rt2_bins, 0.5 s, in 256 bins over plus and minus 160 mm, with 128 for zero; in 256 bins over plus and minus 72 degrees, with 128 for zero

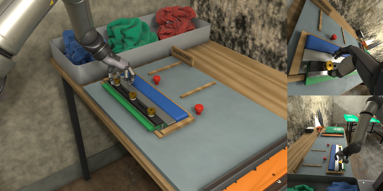R 482 5 58, 0 0 -100, 79 -61 0, 41, tips 4 12 103, 20 65 105, 6 66 106, -8 34 55. Base. Camera 86 -756 582, 44 69 -57, 83 -55 -3

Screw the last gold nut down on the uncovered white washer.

0 143 121 127 128 127 128 146 133 130 128 128 128 128 128 128 128 128 128 128 128 128 128
